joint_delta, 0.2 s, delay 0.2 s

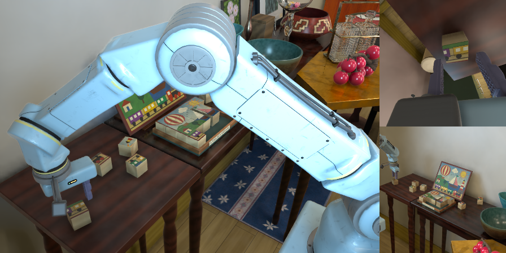R joints -32 47 -6 82 -11 60 26, 586 280 67, -1 -1 -100, -31 -95 1, 48. Torso joints 540. Base. Camera 104 513 595, 47 -68 -57, -82 -58 1

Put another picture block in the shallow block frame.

R501504501502503491501500 B500500500
